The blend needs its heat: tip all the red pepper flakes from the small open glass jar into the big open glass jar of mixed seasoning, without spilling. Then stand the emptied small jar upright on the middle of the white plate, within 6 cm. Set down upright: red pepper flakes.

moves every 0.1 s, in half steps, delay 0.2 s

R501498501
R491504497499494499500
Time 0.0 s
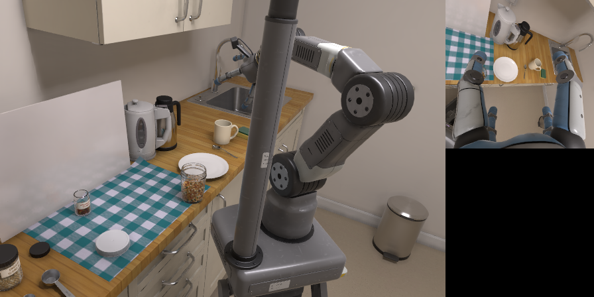C528 R518571486464564568590505543126t500427623i572500623m500572623r428500623e570544388

R477512492498486496500
R462520488497480492500
R450526486496474490500
R443532484494468489500
R439534483494466486500
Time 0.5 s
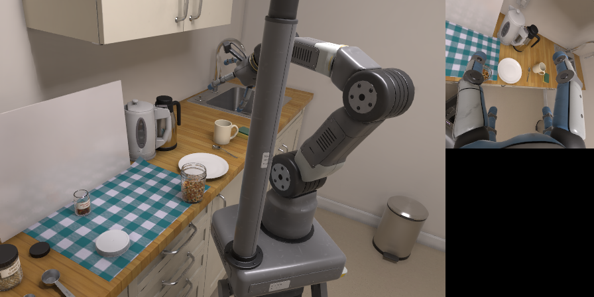C528 R510575484459568561584501555126t500427623i572500623m500572623r428500623e571542393

R435536482494466486500
R433536480494466486500
R433538480495466487500
R433538480495466487500
R432540479497466486500
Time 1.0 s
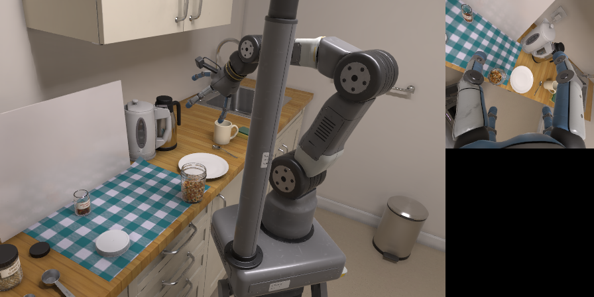C528 R492585478452576543562494578126t500427623i572500623m500572623r428500623e567537406

R430542480497466486500
R429544479498464487500
R429544479500464489500
R427546478500464489500
R426548479501464490500
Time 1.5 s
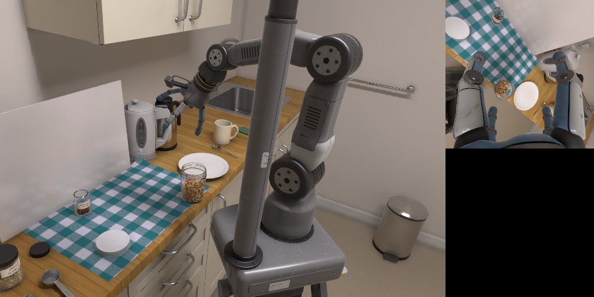C528 R472598472452584526533489594126t500427623i572500623m500572623r428500623e554534420

R426550479503464491500
R426552479503464491500
R426554479504464493500
R427556478506464497500
R429556479507464498500
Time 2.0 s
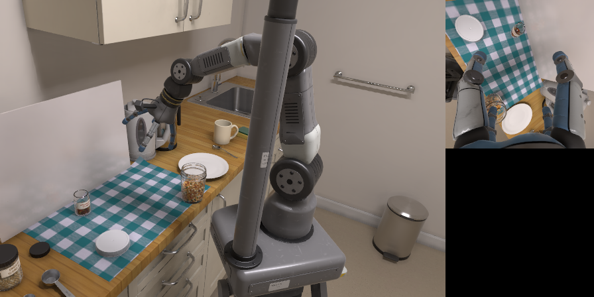C528 R451612466454588512499485599126t500427623i572500623m500572623r428500623e534537430

R430558480508464500500
R435560482508464500500
R439560483511464500500
R443560487513466501500
R449560487511466503500
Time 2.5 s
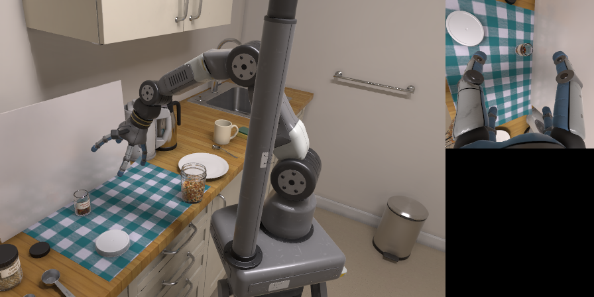C528 R432629461454589504466478591126t500427623i572500623m500572623r428500623e515547436

R457558490513466504500
R466556492513468504500
R474548495511474503500
R484536496510480501500
R493520499507488501500
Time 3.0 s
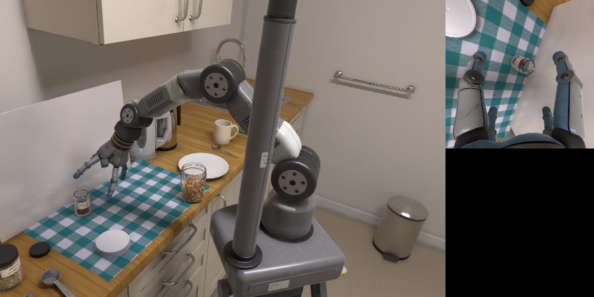C528 R421645458452588500441469575126t500427623i572500623m500572623r428500623e503559439

hold
R503498500
hold
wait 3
R506494497
hold
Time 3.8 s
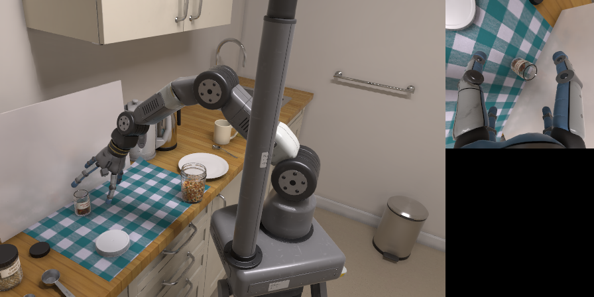C528 R419648458452588500437466570126t500427623i572500623m500572623r428500623e501561439

hold
hold
R494520500t500506500i493500500m500493500r507500500
R486542500499498501500t500512500i488500500m500488500r512500500
R480556500t500511500i489500500m500489500r511500500
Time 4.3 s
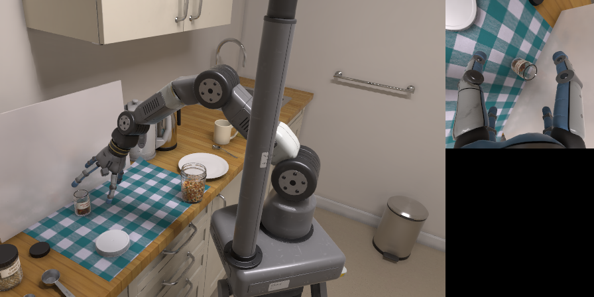C528 R419649458452588500437466570126t500429623i571500624m500571624r429500624e500561439

R480558500501500501500t500509499i490500499m500490499r510500499
R482552499501500501500t500506500i490500500m500490500r510500500
R486542497t500505500i489500500m500489500r511500500
R491532497t500505500i488500500m500488500r512500500
R494522497t500506500i489500500m500489500r511500500
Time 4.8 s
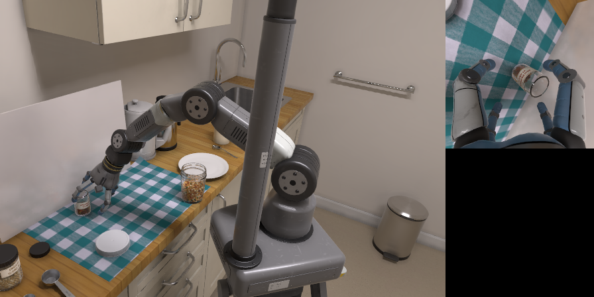C528 R413664458452588499437466570096t500444623i553500623m500553623r447500623e493573441

R499510499t500508500i489500500m500489500r511500500
Rt500509500i488500500m500488500r512500500
Rt500509500i488500500m500488500r512500500
R501496499t500508500i495500500m500495500r505500500
Rt500512500i500500499m500500499r506500500
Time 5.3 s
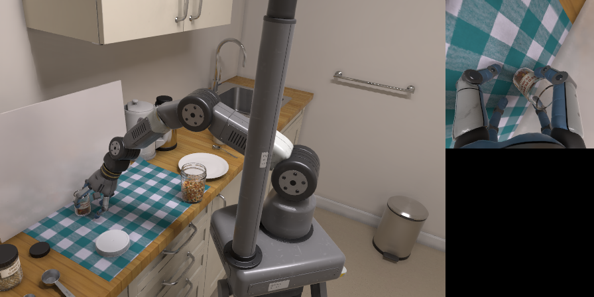C528 R412668458451587499437466570068t500455623i537500624m500537624r464500624e492576441

Rt500512500m500501499
Rt500502499i491500498m500491498r507500498
Rt500509496i475500493m500475493r520500492
Rt500519491i461500482m500461482r534500481
Rt500527487i454500472m500454472r536500475
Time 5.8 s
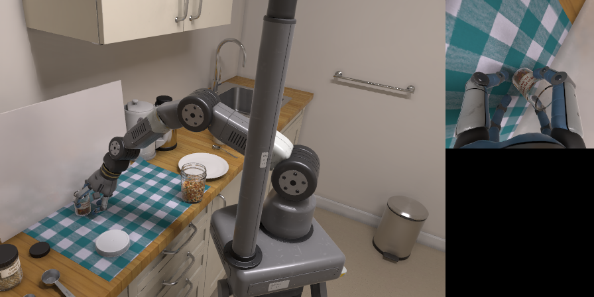C528 R412668458451587499437466570054t500467622i535500623m500535623r475500621e492576441

Rt500518491r522500485
Rt500502500i459500479m500460479r503500501
Rt500480511i494500501m500496501r464500518
Rm500495501r456500519
Ri492500500m500493500r457500514
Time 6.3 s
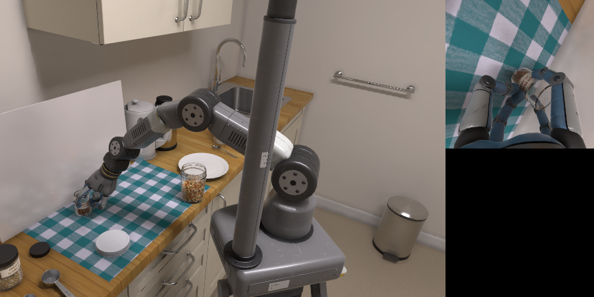C528 R412667458451587499437466570037t500484617i535500623m500534623r496500612e492576441

Ri489500499m500491499r489500502
Ri488500497m500490498r505500498
Ri487500497m500489498r510500498
R503490500i486500496m500487497
R503470500i486500496m500486497r504500499
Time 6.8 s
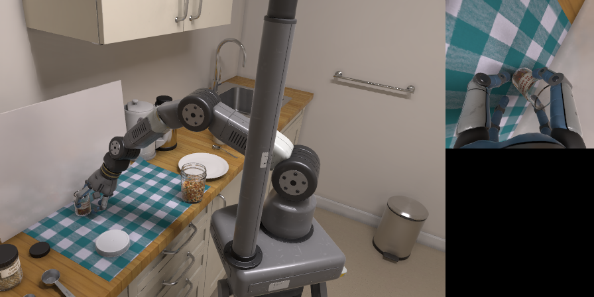C528 R412667458451587499437466570052t500470623i535500624m500536624r467500624e492576441

R509448503504498496500i485500496m500485497
R523428505511494486500i484500496m500484496r501500500
R540426513516492477500i483500495m500483495
R557436524521492473500i482500495m500482495
R571446529522492471500i481500494m500481494
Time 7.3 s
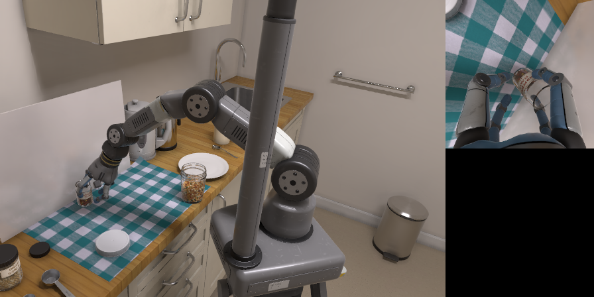C528 R416654460460591504432467565052t500470623i535500624m500535624r470500623e496568440

R583450535522490471500m500480494
R589452538521490473500i480500494
R593454539519492474500i479500493m500479493
R593456539518494476500i478500493m500478493
R593458539518492476500i477500492m500477492
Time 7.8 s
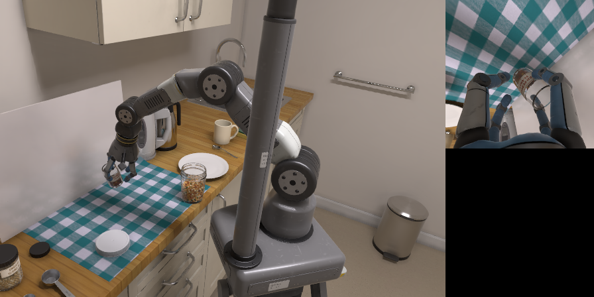C528 R438642470482596519419474553051t500470623i535500624m500535624r470500623e506555438

R593458539518492476500i476500492m500476492
R596460539516494477500i475500491
R596464539516494477500m500475491
R597466540518492476500i474500490m500474491
R597472540519492474500i473500490m500473490
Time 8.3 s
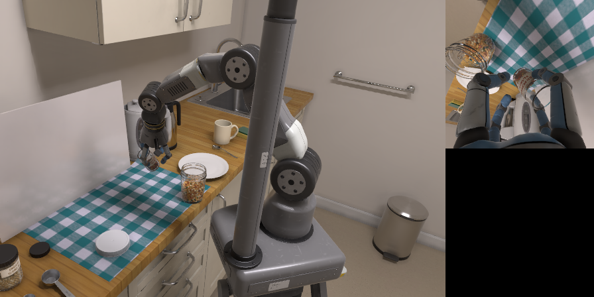C528 R463632481500594534412484544051t500470623i535500624m500535624r470500623e518545437

R597482540521492473500i472500489
R597494540522492471500m500472489
R590504536522490471500i471500488m500471489
R579512531521490470500m500470488
R564518525522492468500i470500487
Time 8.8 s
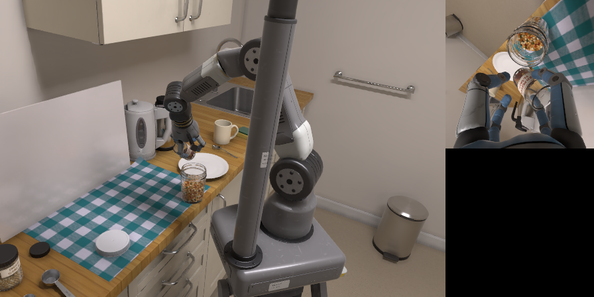C528 R488628493518584551406499534051t500470623i534500624m500535624r470500623e526541436

R547520517522492471500i469500487m500469487
R526516508518492478500m500468487
R513510501512494484500i468500486m500468486
Rm500467486
Ri467500485m500466485
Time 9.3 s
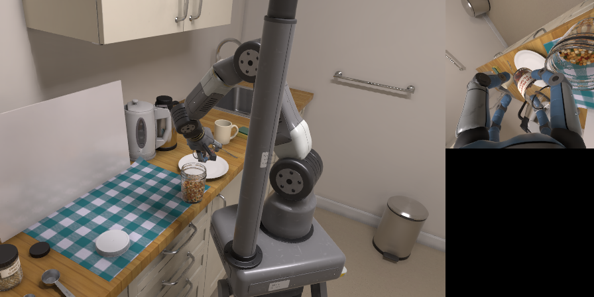C528 R498633497531569566405515528051t500470623i534500624m500535624r470500623e522543438

Ri466500485
Ri466500484m500465484
Ri465500483m500464483
hold
Ri464500483m500463482
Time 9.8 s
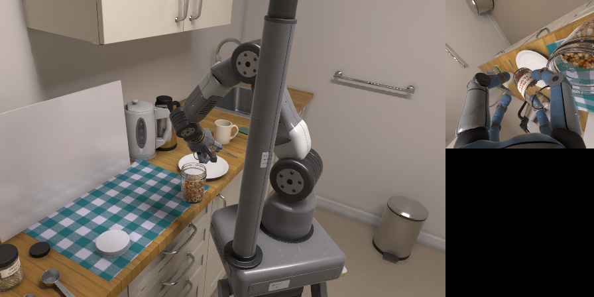C528 R498633497531568567405515528051t500470623i534500624m500534624r470500623e521543438

Ri463500482
Rm500462481
hold
Ri462500481
hold
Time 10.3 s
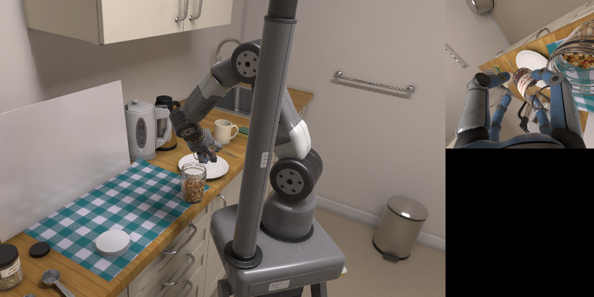C528 R498633497531568566405515528050t500470623i534500624m500534624r470500623e521543438

hold
R501500499507498493500
R498504496512496484500
R496504496518494478500
R494502494522492474500
R493498493522490471500
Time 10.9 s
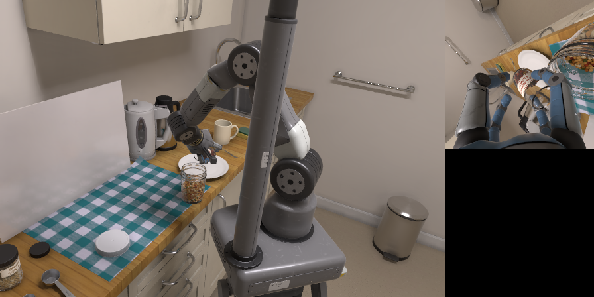C528 R498633497535561571406521528050t500470623i534500624m500534624r470500623e516546438

R491494492522490471500
R491492492521490473500
R494494492518492476500
R496494493518492478500
R494494492517492480500
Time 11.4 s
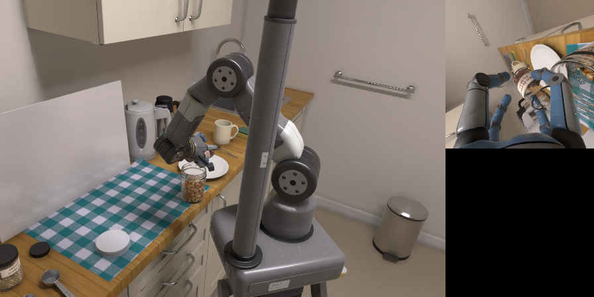C528 R495632496540536584412539525050t500470623i534500624m500534624r470500623e506554436

R494494492517494480500
R493494493517494480500
R494496492514494480500
R494496492514492480500
R494494492517492480500
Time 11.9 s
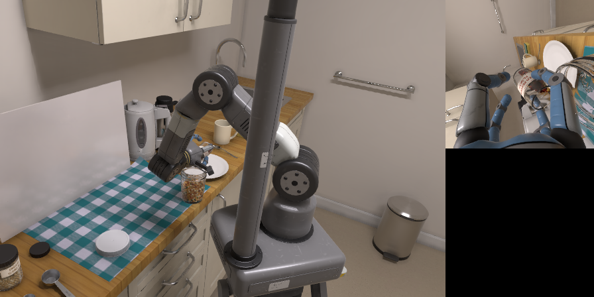C528 R493631494539515591419552527050t500470623i534500624m500534624r470500623e499562435

R494494492517494480500
R494496492517494480500
R494496492515492478500
R496498490516492477500
R496498490518492478500
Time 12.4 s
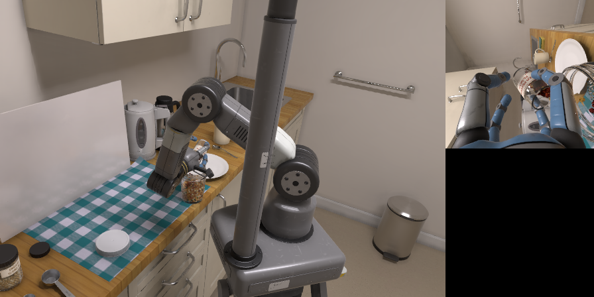C528 R490630492534494594428563530050t500470623i534500624m500534624r470500623e493569434

R496496490515494481500
R497494492512496484500
R500496494507496490500
hold
R503498500501500499500
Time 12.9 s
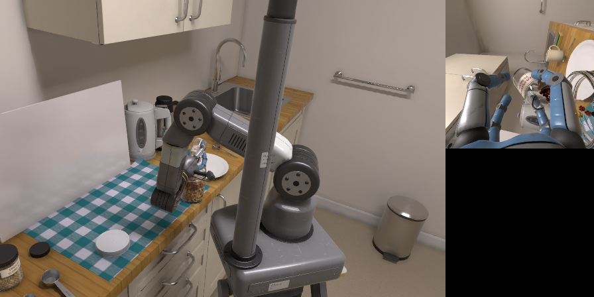C528 R488629490526477594438570535050t500470623i534500624m500534624r470500623e490576433

hold
hold
hold
hold
hold
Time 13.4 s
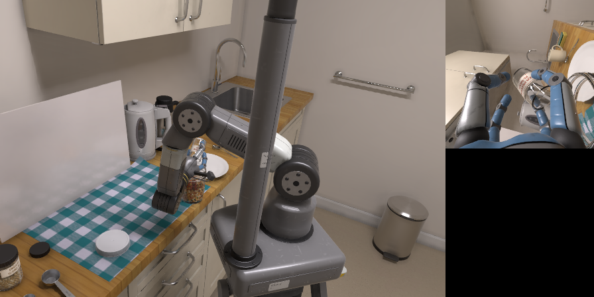C528 R488629490525476594439571535050t500470623i534500624m500534624r470500623e490577434

hold
R506498503495504511500
R510498507488508524500
R514498508484510529500
R514498508482512530500
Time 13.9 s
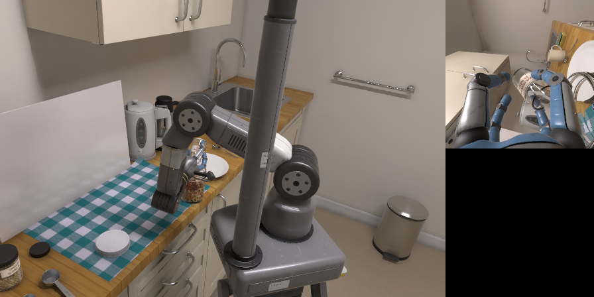C528 R488629491529480594435568534050t500470623i534500624m500534624r470500623e491574434

R514498508482512533500
R514496508481512534500
R517496508481512532500
R517496508482512533500
R514496511482512533500
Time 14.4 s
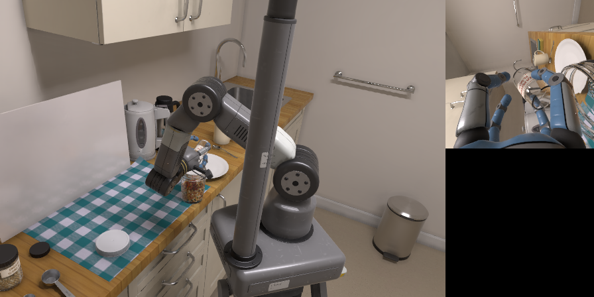C528 R492630493541506591421553532050t500470623i534500624m500534624r470500623e498563435

R514496514481512532500
R515496519481512532500
R513496524482512533500
R512496525482512533500
R512498528482512533500
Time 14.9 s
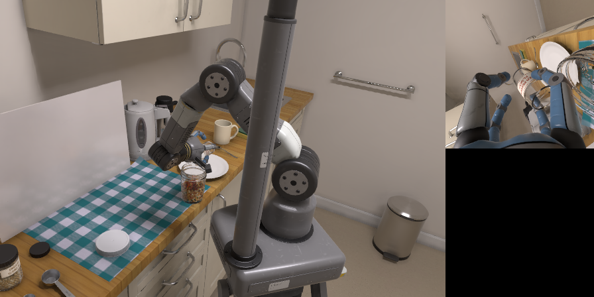C528 R496630497545534583412533534050t500470623i534500624m500534624r470500623e507553438

R511500532482512533500
R509500534481512534500
R509504537482512533500
R511508538482512533500
R508510538481512532500
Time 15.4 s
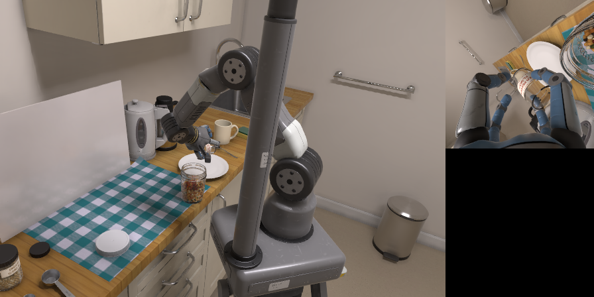C528 R498632505539561569409512541050t500470623i534500624m500534624r470500623e517547443

R508512538481510532500
R509516539482510533500
R508518541482512533500
R507520539482512533500
R508522538482512533500
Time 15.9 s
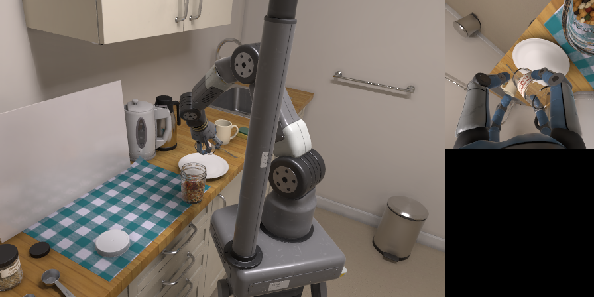C528 R499637516524581553414493550050t500470623i534500624m500534624r470500623e524547450

R507522537482512533500
R507522537481512534500
R506522534481512534500
R508524532482512533500
R505526530482510533500
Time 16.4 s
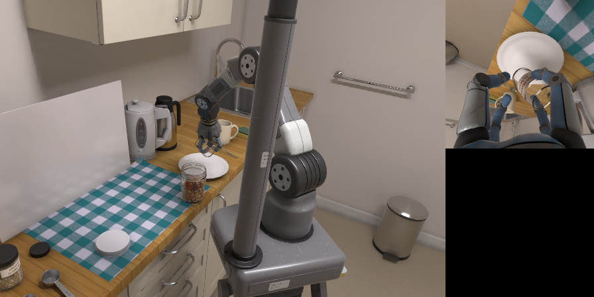C528 R500644526503593535425479563050t500470623i534500624m500534624r470500623e529551460

R505526527482510533500
R505528524482512533500
R505528521482512533500
R503530517484512534500
R505534513484512534500
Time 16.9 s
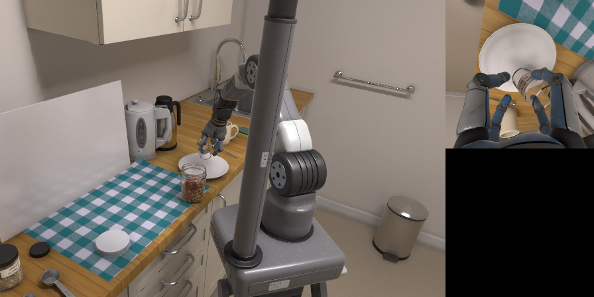C528 R500652534478595520441470575050t500470623i534500624m500534624r470500623e534559471

R504542507487510529500
R503546503488508522500
R503540500493504513500
R501526499
R503512497
